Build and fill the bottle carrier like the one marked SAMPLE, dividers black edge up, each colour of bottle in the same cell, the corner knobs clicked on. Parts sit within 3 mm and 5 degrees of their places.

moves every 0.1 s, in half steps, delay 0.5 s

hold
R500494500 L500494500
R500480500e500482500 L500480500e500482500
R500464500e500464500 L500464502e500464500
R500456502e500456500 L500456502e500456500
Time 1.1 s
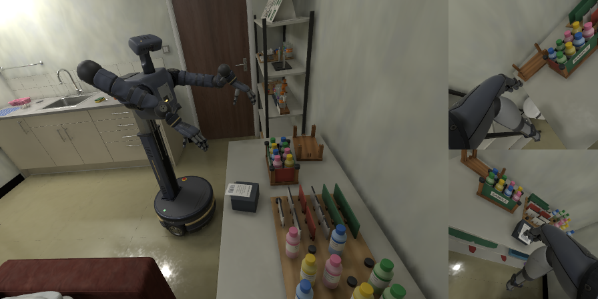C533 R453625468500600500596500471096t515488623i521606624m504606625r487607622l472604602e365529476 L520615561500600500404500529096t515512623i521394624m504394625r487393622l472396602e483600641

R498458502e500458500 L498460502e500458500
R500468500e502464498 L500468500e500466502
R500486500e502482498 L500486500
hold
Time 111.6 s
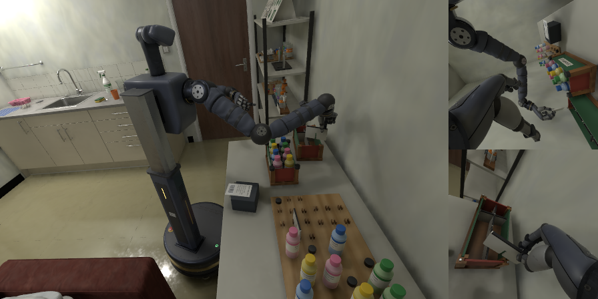C533 R615640502501600502549497587000t515540623i523554626m507553625r490543556l478542551e533609458 L530620556585528455542518589096t515512623i521394624m504394625r487393622l472396602e425593604

R498516524
R499504506500496500500
hold
hold
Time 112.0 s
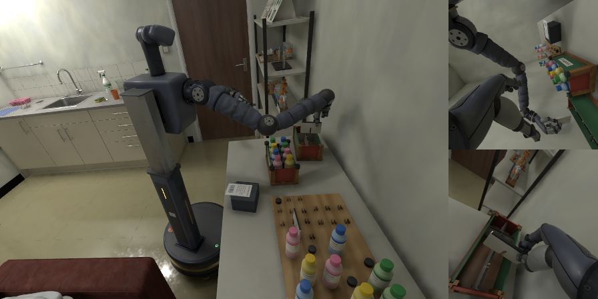C533 R614642521501600503525497597000t515541623i523554626m507553625r490543556l478542551e540606467 L530620557585528455542518589096t515512623i521394624m504394625r487393622l472396602e425593604

R498506500502500498500
R496512499501500496500
R496514497t508546467i493474485m497474482
R498512500
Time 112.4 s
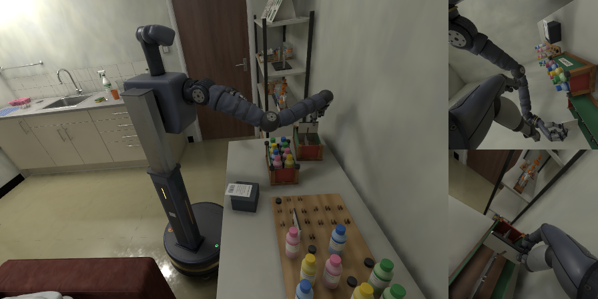C533 R614645525501600503517497598000t515541623i523554626m507553625r490543556l478542551e541605469 L530620556585528455542518589096t515512623i521394624m504394625r487393622l472396602e425593604

R500514500
R500516500
R498510500
hold
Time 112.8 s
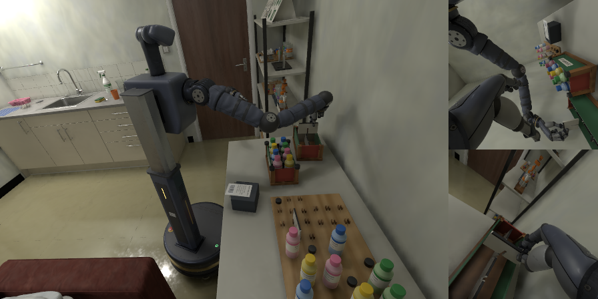C533 R614646525502600504517496598000t515540623i523554626m507553625r490543556l478542551e540606468 L530620557585528455542518589096t515512623i521394624m504394625r487393622l472396602e425593604

hold
R500512500
R500524502
R500528502
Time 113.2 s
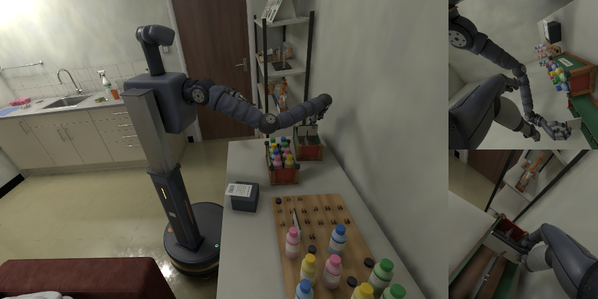C533 R614649525502600504517496598000t515540624i525553625m506553625r490543556l478542551e540607469 L530620556585528455542518589096t515512623i521394624m504394625r487393622l472396602e425593604

R500526500
R500526500
R500524500
R498524500
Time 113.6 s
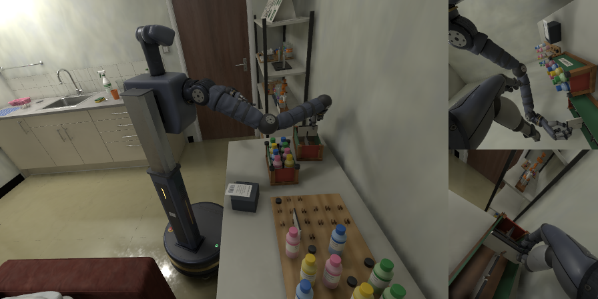C533 R614651525502600504517496598000t515540624i525553625m506553625r490543556l478542551e539608469 L530620556585528455542518589096t515512623i521394624m504394625r487393622l472396602e425593604

R498522500
R500512500
hold
hold
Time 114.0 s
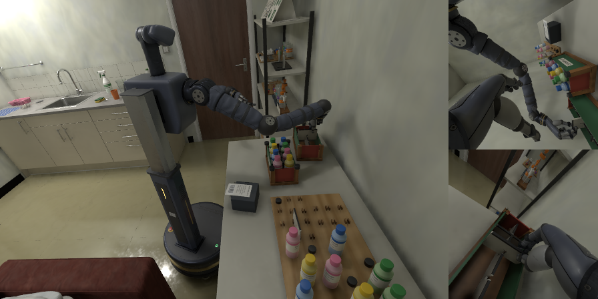C533 R614658525502600504517496598000t515540624i525553625m506553625r490543556l478542551e539610471 L530620556585528455542518589096t515512623i521394624m504394625r487393622l472396602e425593604

R500514500500498498500
R500530500
R500534500
R500526500
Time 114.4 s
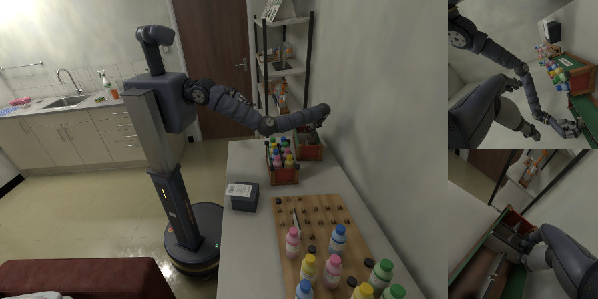C533 R614661525502600504517496598000t515540624i525553625m506553625r490543556l478542551e538612472 L530620557585528455542518589096t515512623i521394624m504394625r487393622l472396602e425593604

R498514500
hold
hold
R500500500t503527487i496486494m499486492
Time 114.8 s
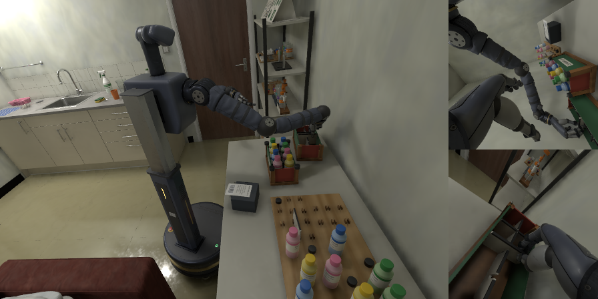C533 R614665525503600504516496599000t515540624i525553625m506553625r490543556l478542551e538613473 L530620556585528455542518589096t515512623i521394624m504394625r487393622l472396602e425593604

Rt499500500i500499500m500499500
Rt500499500i500502500m501501500
Rt500498500i500503500m504503500
Rt500498499i500504499m501504499
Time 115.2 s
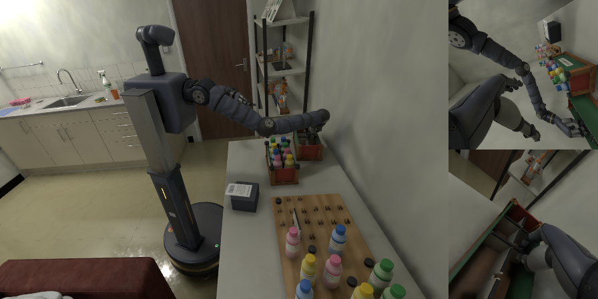C533 R614668525503600504516496599000t515540623i525553625m506553625r490543556l478542551e538614474 L530620556585528455542518589096t515512623i521394624m504394625r487393622l472396602e425593604

Rt500493500i500508500m501508500r500499502l500499501
Rt500487500i499512500m500513500r500497503l501498505
Rt500490500m500510500r500499505l500499504
Rt500494500m500506500r500499503l501498504
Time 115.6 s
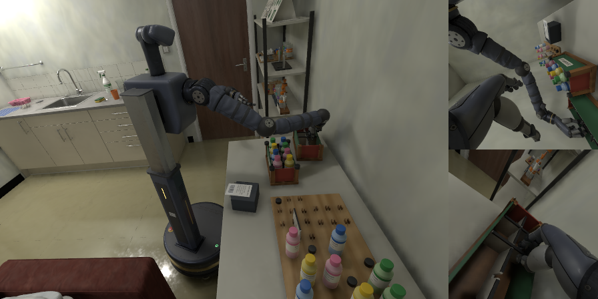C533 R614668525503600504516496599001t515538624i525555626m505554626r490543556l478542551e538614474 L530620557585528455542518589096t515512623i521394624m504394625r487393622l472396602e425593604

Rr500501505l500499505
Rr500499505
Rr500499505
R500482500
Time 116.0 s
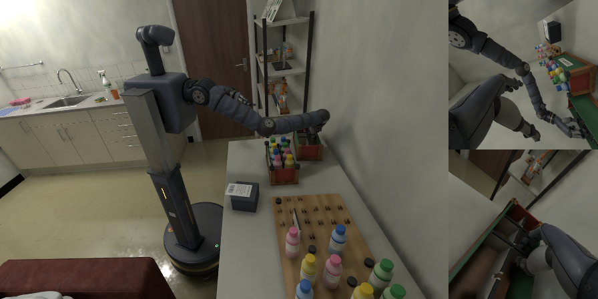C533 R614668525503600504516496599021t515529624i524565626m506565625r490541558l478540553e538614474 L530620556585528455542518589096t515512623i521394624m504394625r487393622l472396602e425593604

R498454500
R495432485500504500500
R489420459500510500500
R483422436500516502500
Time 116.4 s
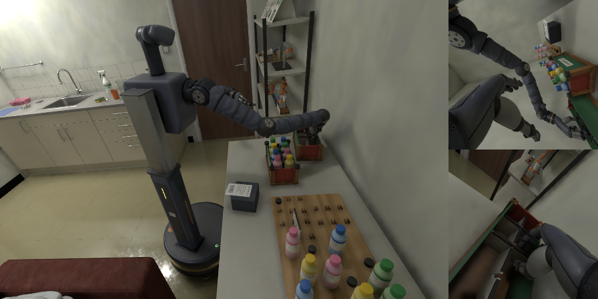C533 R614668525503600504516496599028t515526624i524569626m506568625r490541563l478539558e538614474 L530620556585528455542518589096t515512623i521394624m504394625r487393622l472396602e425593604

R476434420500522502500
R474448410500526502500
R473458403500526502500
R470466401500526502500
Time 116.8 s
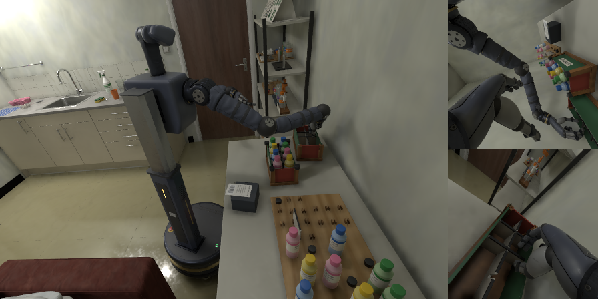C533 R613658523503600504519496598028t515525624i524569626m506568625r490540566l478539559e537610466 L530620557585528455542519589096t515512623i521394624m504394625r487393622l472396602e425593604

R468474400500528502500
R466482398500528502500
R464488396500530502500
R462492395497530504500
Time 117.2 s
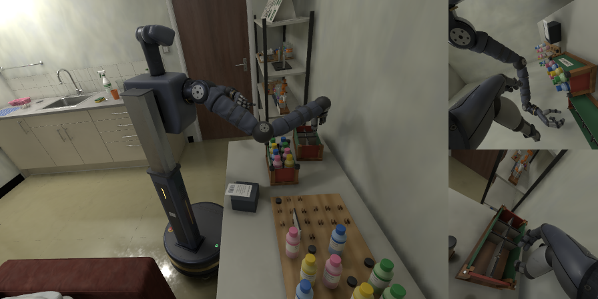C533 R609645507503600504533496594028t515525624i524569626m506568625r490540566l478539559e530610455 L530620556585528455542518589096t515512623i521394624m504394625r487393622l472396602e425593604

R462494397497528504500
R461496401500528502500e443506469
R459500403500528502500
R457502401500528502500
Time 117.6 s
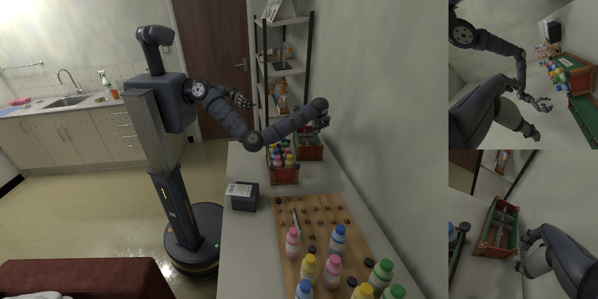C533 R602638483504600503554496584028t515525624i524569626m506568625r490540566l478539559e515616443 L530620556585528455542518589096t515512623i521394624m504394625r487393622l472396602e425593604

R457506401500528502500
R455510402500528502500
R453514404498528502500
R452518406498528502500
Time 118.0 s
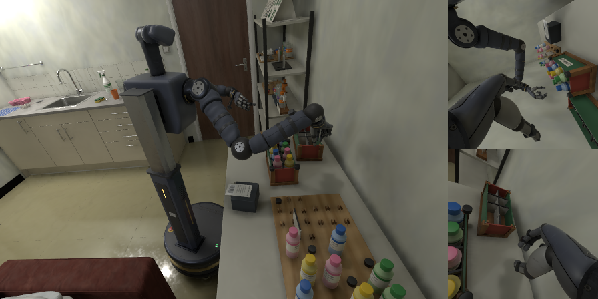C533 R594636463503600502569497572028t515525624i524569626m506568625r490540566l478539559e505617438 L530620556585528455542518589096t515512623i521394624m504394625r487393622l472396602e425593604

R452520406500528502500
R452522408500528502500
R452524408498528502500
R450528409498528500500
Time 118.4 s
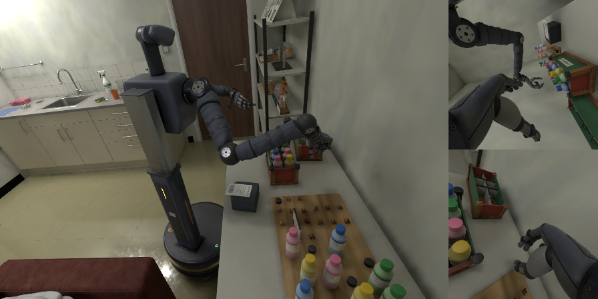C533 R585638441502600502583497555028t515525624i524569626m506568625r490540566l478539559e493619434 L530620556585528455542518589096t515512623i521394624m504394625r487393622l472396602e425593604

R449532411500528500500
R449536413500528502500
R447538413498526502500
R449540415498526502500
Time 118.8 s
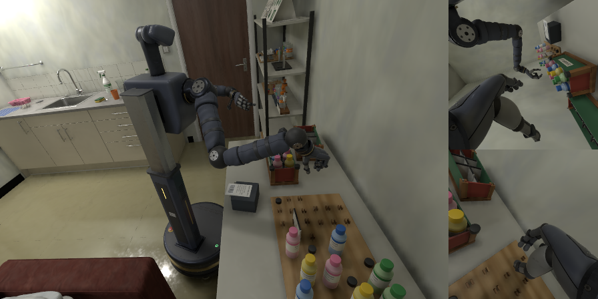C533 R573643417501600501594499534028t515525624i524569626m506568625r490540566l478539559e480620431 L530620556585528455542518589096t515512623i521394624m504394625r487393622l472396602e425593604

R448546419500526502500
R456548433500522500500
R468548453498514500500
R482536474498508500500
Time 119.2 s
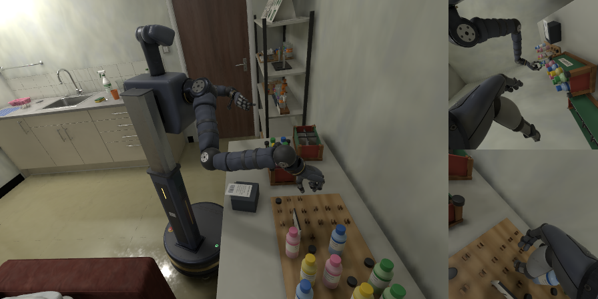C533 R563649400501600501599499515028t515525624i524569626m506568625r490540566l478539559e474620431 L530620556585528455542518589096t515512623i521394624m504394625r487393622l472396602e425593604

R494516491
hold
hold
R500514500t500503500i500495499m500496500
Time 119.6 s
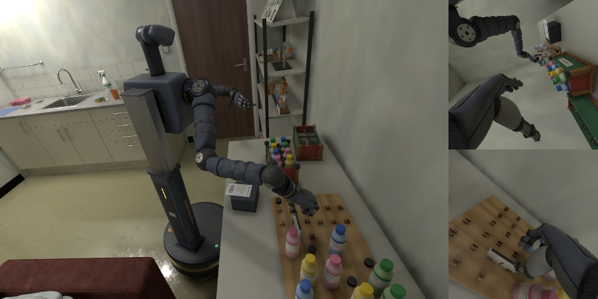C533 R552660381500600501600500495028t515525624i524569626m506568625r490540566l478539559e469621432 L530620556585528455542518589096t515512623i521394624m504394625r487393622l472396602e425593604

R498528498500500502500i500494499m500495500
R500532498t500503500i500495500
R500526500t500503500i500496500m500495500
R500516502i500497500m500495500
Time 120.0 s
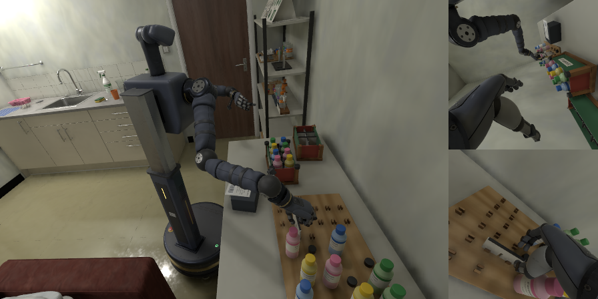C533 R550663379500600500600500493028t515525624i524569626m506568625r490540566l478539559e469621432 L530620557585528455542518589096t515512623i521394624m504394625r487393622l472396602e425593604

Rt499503500i500495500m500495500
Rt499503500m500495500
Rt500503500i500496500m500495500
Rt500503500i500495500m500495500
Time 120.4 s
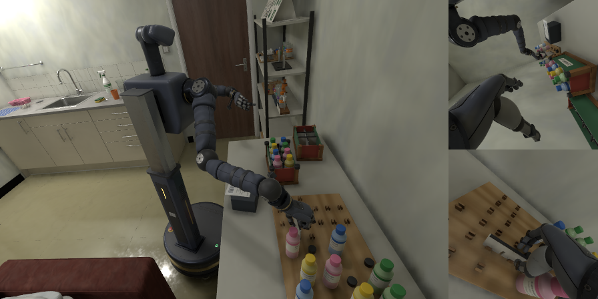C533 R550669379499600500600501493020t516528624i524563625m506564625r490540566l478539559e470622433 L530620556585528455542518589096t515512623i521394624m504394625r487393622l472396602e425593604

Rt500503500i500495500m500495500
Rt500503500i500495500m500495500
Rt500504500i500495500
Rt501508498i499496499m500496498
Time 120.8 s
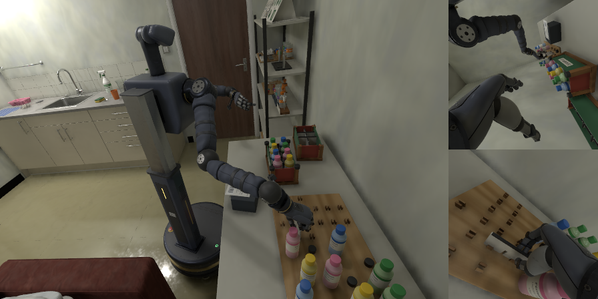C533 R550670379499600500600501493011t515532624i524558625m506557625r490540566l478539559e470623433 L530620557585528455542518589096t515512623i521394624m504394625r487393622l472396602e425593604

Rt503528488i496487494m498487492r500500498l501501498
R500496500t507544473i494479488m497478485r500500497
R504474503t508548467i494476485m496476483l501501497e500500498
R511450508500496500500t508548467i494475486m495475483r500500497
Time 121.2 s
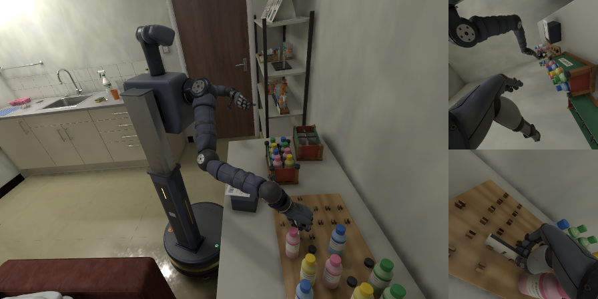C533 R550670379499600500600501493004t515534624i524554625m506553626r490540566l478539559e470623433 L530620556585528455542518589096t515512623i521394624m504394625r487393622l472396602e425593604

R535444529500488498500i493475485m496474482r500500497l500500498
R562450550500480498500i493474485l500500498
R576462563502474500500t508546468r500500497l500500498
R577470567502472500500
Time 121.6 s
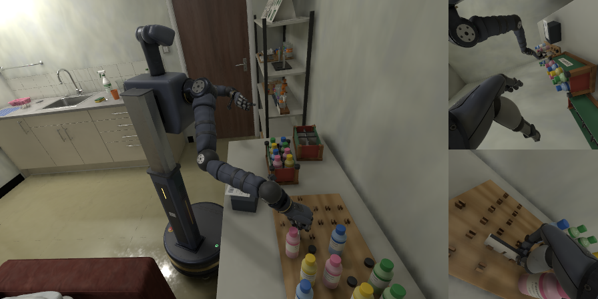C533 R550670379499600500600501493000t515537624i523551625m509551625r490540564l479540558e470623433 L530620556585528455542518589096t515512623i521394624m504394625r487393622l472396602e425593604

R572474570500472500500r500501497l500501498
R570476572500472498500
R567478576500472498500
R565480579502472500500r499501498l500501498
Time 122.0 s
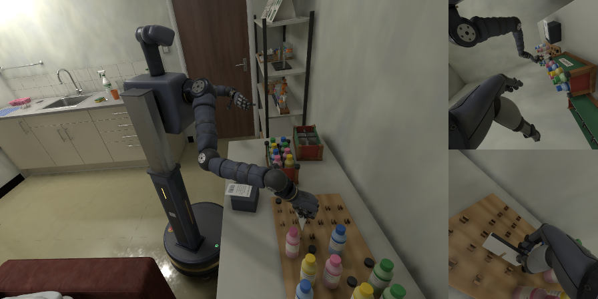C533 R560658387500600500600500504000t515538623i524551625m506551625r490540561l479540555e476620431 L530620556585528455542518589096t515512623i521394624m504394625r487393622l472396602e425593604

R564482581502472500500
R562484583500472498500
R555484586500470498500m497474481r500502499
R551482589502470498500
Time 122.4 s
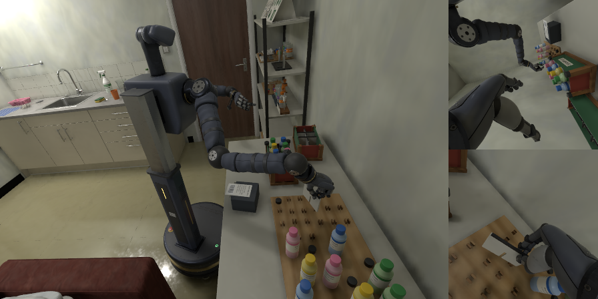C533 R574653400500600500597500523000t515538623i524551625m506551625r490541558l478541553e484618431 L530620556585528455542518589096t515512623i521394624m504394625r487393622l472396602e425593604

R548482590502470498500
R546486592500470498500
R542486593500472498500
R537484596502472500500
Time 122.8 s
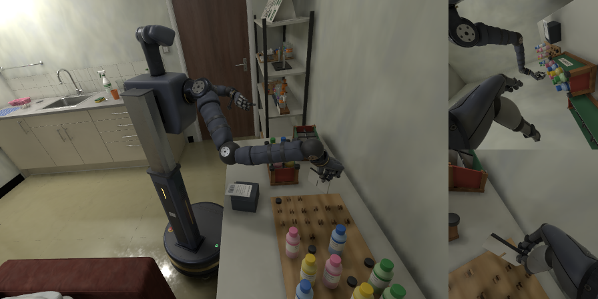C533 R590649421501600501589499546000t515538623i524551625m506551625r490542556l478542551e499616433 L530620556585528455542518589096t515512623i521394624m504394625r487393622l472396602e425593604

R533484598502470500500
R530484599502470498500
R526486600500472498500
R522486600500472498500
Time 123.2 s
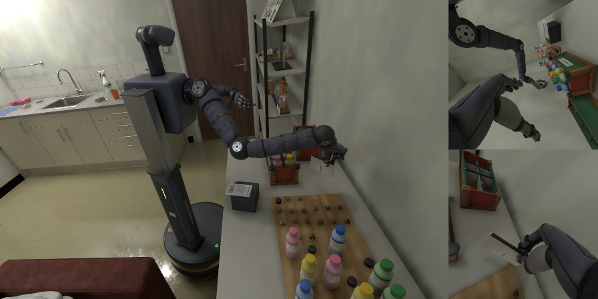C533 R600646441501600501576498565000t515538623i524551625m506551625r490543556l478542551e510614438 L530620556585528455542518589096t515512623i521394624m504394625r487393622l472396602e425593604

R516486601502470498500
R512486602502470500500
R509488603502472500500
R507492603502474498500
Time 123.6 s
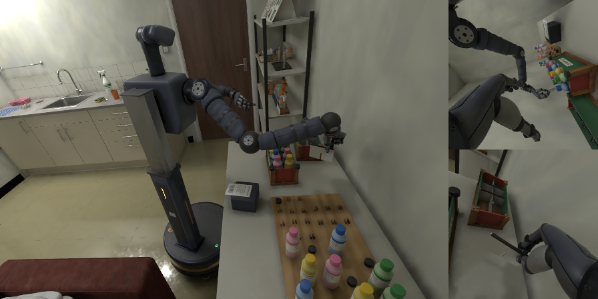C533 R608643463501600502559498580000t515538623i524551625m506551625r490543556l478542551e520611444 L530620556585528455542518589096t515512623i521394624m504394625r487393622l472396602e425593604

R503500602502474498500
R500508598502474498500
R498520575502480498500
R497530548500488500500
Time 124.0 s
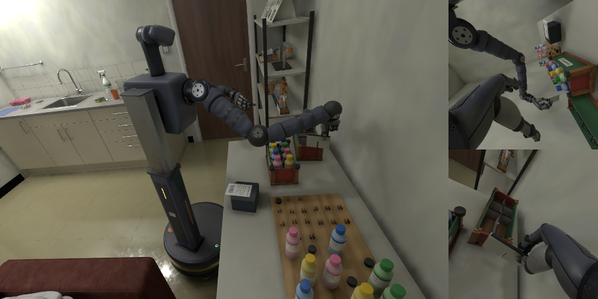C533 R611640482501600503542497591000t515538623i524551625m506551625r490543556l478542551e527609450 L530620556585528455542518589096t515512623i521394624m504394625r487393622l472396602e425593604

R498522520
R499506506
R498500500502500498500
hold
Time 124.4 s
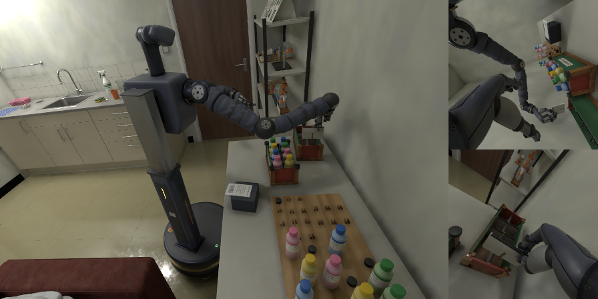C533 R612640505501600503523497597000t515538623i524551625m506551625r490543556l478542551e535606458 L530620557585528455542518589096t515512623i521394624m504394625r487393622l472396602e425593604

hold
R500506502506500501500
R498512502510498502500t508546469m497473480
R498512500508498501500
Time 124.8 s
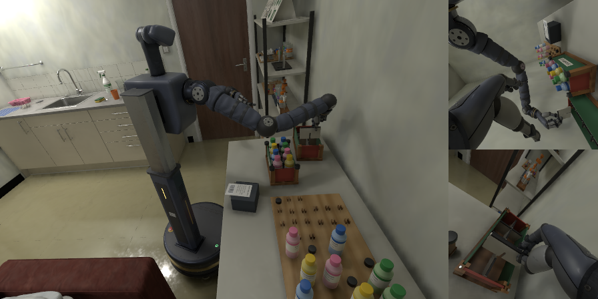C533 R611645511501600503518497598000t515538623i524551625m506551625r490543556l478542551e536607461 L530620556585528455542518589096t515512623i521394624m504394625r487393622l472396602e425593604

R498510500
R500514500
R500516500
R498510500
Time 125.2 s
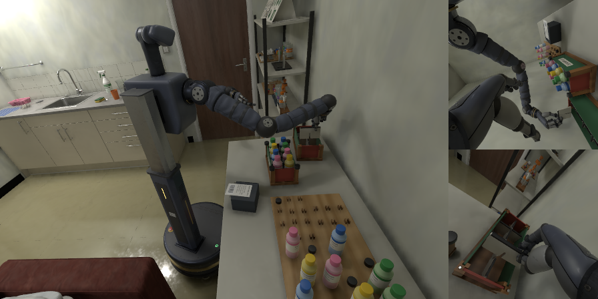C533 R611645512501600505517494598000t515538623i524551625m506551625r490543556l478542551e536607461 L530620557585528455542518589096t515512623i521394624m504394625r487393622l472396602e425593604

R498504500
hold
hold
R500510500
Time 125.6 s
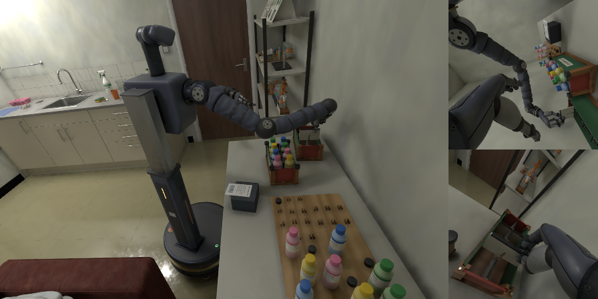C533 R611648512500600509517491598000t515538623i524551625m506551625r490543556l478542551e536609462 L530620556585528455542518589096t515512623i521394624m504394625r487393622l472396602e425593604

R500522500
R498526500
R498526500
R500526502
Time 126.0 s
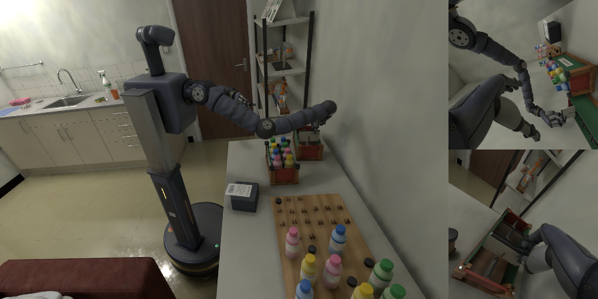C533 R611650512500600509517491598000t515538623i524551625m506551625r490543556l478542551e535610462 L530620556585528455542518589096t515512623i521394624m504394625r487393622l472396602e425593604

R500524502
R500524500
R500522500
R500512500
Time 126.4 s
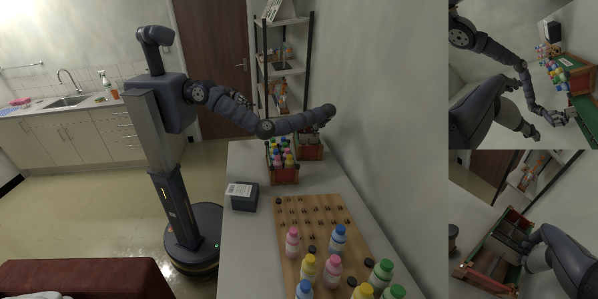C533 R611655512500600509517491598000t515538623i524551625m506551625r490543556l478542551e535611463 L530620556585528455542518589096t515512623i521394624m504394625r487393622l472396602e425593604

hold
hold
R498514500
R498530500e497504504
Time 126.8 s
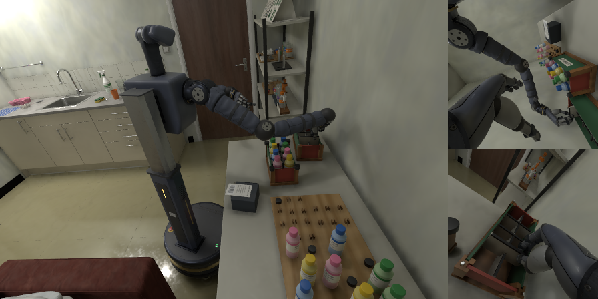C533 R611660512500600509517491598000t515538623i524551625m506551625r490543556l478542551e535613465 L530620557585528455542518589096t515512623i521394624m504394625r487393622l472396602e425593604

R500534502
R502526500498502498500
R500514500
hold
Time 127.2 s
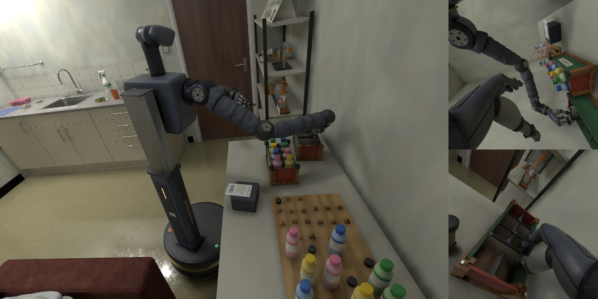C533 R611661512500600509517491598000t515538623i524551625m506551625r490543556l478542551e535613465 L530620556585528455542518589096t515512623i521394624m504394625r487393622l472396602e425593604

hold
hold
Rt505537480i494480490m498479486
Rt501514495i498493497m499492496
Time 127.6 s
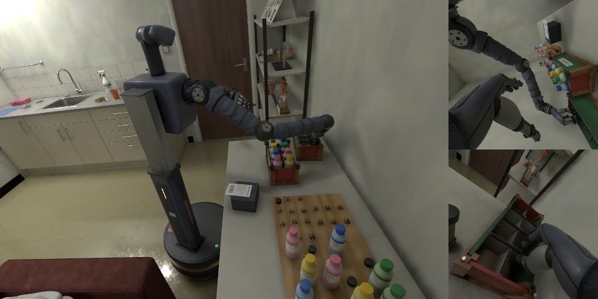C533 R611668512501600508517492598000t515538623i524551625m506551625r490543556l478542551e534615466 L530620557585528455542518589096t515512623i521394624m504394625r487393622l472396602e425593604

Rt500499500i500501500m500501500
Rt500498500i500502500m500502500
Rt500497500i500503500m500503500
Rt500497500i500504500m500504500
Rt500489500i500514499m500514499r500498504l500498504
Rt500483501i500520500m500520500l500499503
Rt500487501r500498507l501498506
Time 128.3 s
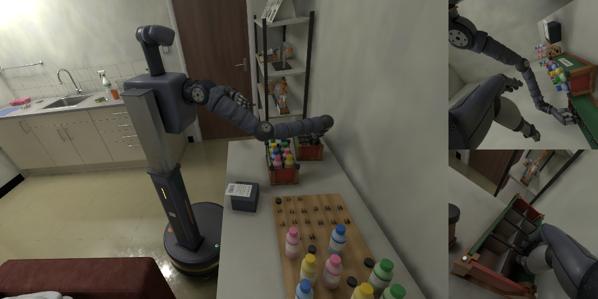C533 R611668512501600508517492598001t515536624i524552625m506552626r490543556l478542551e534615466 L530620556585528455542518589096t515512623i521394624m504394625r487393622l472396602e425593604

Ri500509500m500509500r500500504
Rt500499500r500500502l500500503
Rr500500502l500500502
Rr500500502l500500502
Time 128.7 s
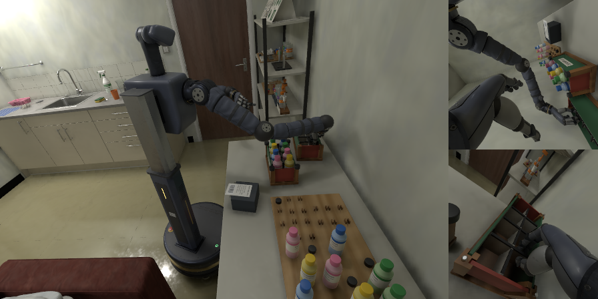C533 R611668512501600508517492598016t515529624i524561625m506561625r490542558l478541553e534615466 L530620556585528455542518589096t515512623i521394624m504394625r487393622l472396602e425593604

hold
R498494500r500500502
R498468500
R499440496500502500500r500499501
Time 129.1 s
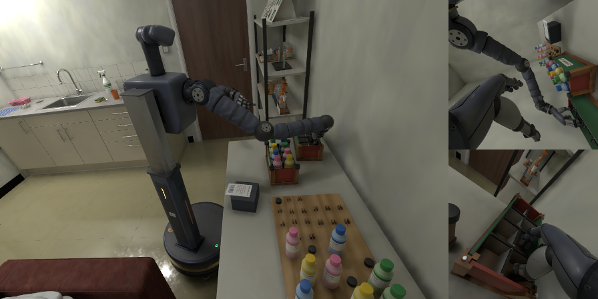C533 R611668512501600508517492598039t515519624i524574625m506574625r490541563l478540557e534615466 L530620556585528455542518589096t515512623i521394624m504394625r487393622l472396602e425593604

R495420475500510500500
R488412453500520502500
R482418432500530502500
R480428421500534502500
